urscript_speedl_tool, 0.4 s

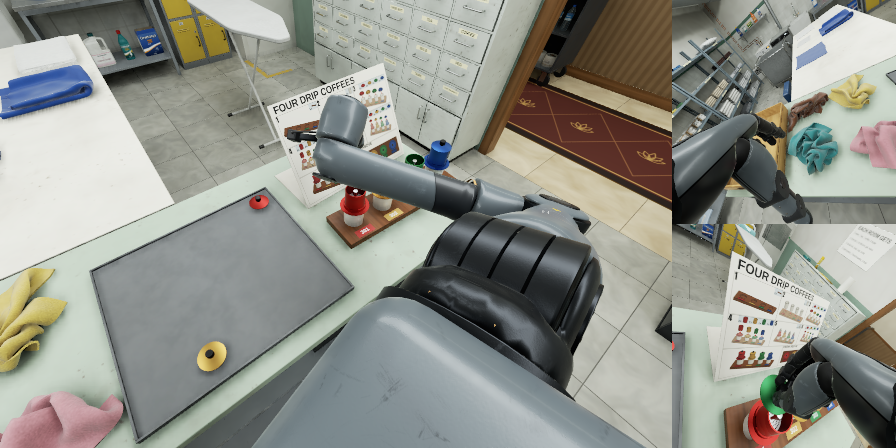R 12 458 550, -1 100 3, 18 -3 98, 7, tips 17 36 123, 25 59 124, 6 58 125, -14 43 56. L -586 296 -209, 1 100 0, 89 0 -46, 96, tips 17 13 122, 29 -106 123, 6 -107 125, -18 -107 121. Base. Head -52 50. Camera 660, 0 77 64, 100 0 0

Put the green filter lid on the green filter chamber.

speedl(in_tool([-0.189, 0.151, -0.038, 0.01, -0.01, 0.36]), a=5) # right
rq_move(255) # right
set_thumb([0.000, 0.000, 0.000]) # right
set_index([0.000, 0.000, 0.000]) # right
set_middle([0.000, 0.000, 0.000]) # right
set_ring([0.000, 0.000, 0.000]) # right
speedl(in_tool([0.000, 0.000, 0.000, 0.00, 0.00, 0.00]), a=5) # left
rq_move(0) # left
set_thumb([0.000, 0.000, 0.000]) # left
set_index([0.000, 0.000, 0.000]) # left
set_middle([0.000, 0.000, 0.000]) # left
set_ring([0.000, 0.000, 0.000]) # left
set_base([0.000, 0.000, 0.000])
set_head([0.00, 0.00])
